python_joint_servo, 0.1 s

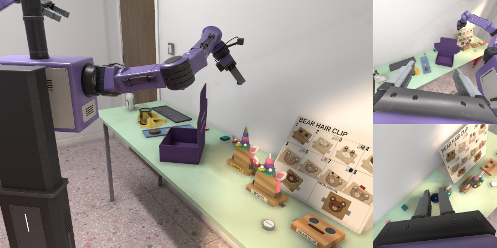R joints 70 119 124 105 32 111 34, 292 -719 394, 7 -61 -79, -99 -11 -1, 22. L joints 135 58 88 97 129 79 -61, 435 108 639, 18 -87 -47, -98 -12 -15, 94. Torso joints 755. Base. Camera -964 -669 647, 93 13 -34, 14 -99 0
right.servo_j([1.217, 2.077, 2.171, 1.839, 0.558, 1.936, 0.596])
right.gripper.move(0.022)
left.servo_j([2.355, 1.014, 1.539, 1.691, 2.245, 1.376, -1.057])
left.gripper.move(0.094)
torso.move(0.755)
base.move(0.000, 0.000, 0.000)

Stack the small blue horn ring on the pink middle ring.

right.servo_j([1.205, 2.066, 2.182, 1.834, 0.550, 1.946, 0.596])
right.gripper.move(0.021)
left.servo_j([2.349, 1.012, 1.537, 1.683, 2.246, 1.378, -1.065])
base.move(-0.037, 0.001, -0.062)
